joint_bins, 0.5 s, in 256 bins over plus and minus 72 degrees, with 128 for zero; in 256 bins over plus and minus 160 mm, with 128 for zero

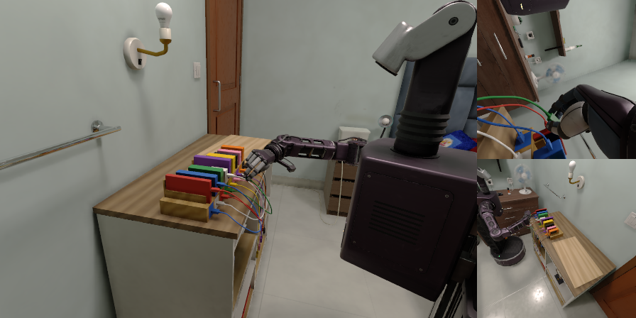R joints 60 61 -62 109 -30 46 77, 440 -67 901, 31 71 -64, -37 71 60, 8, tips 13 29 104, 20 49 105, 5 49 105, -9 35 47, -18 35 43. Torso joints 509. Base. Camera 27 493 1214, 59 -73 -34, -77 -64 3

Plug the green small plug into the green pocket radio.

140 125 120 124 118 134 142 0 127 128 128 128 127 127 128 128 128 128 128 128 128 129 128 128 128 128 128
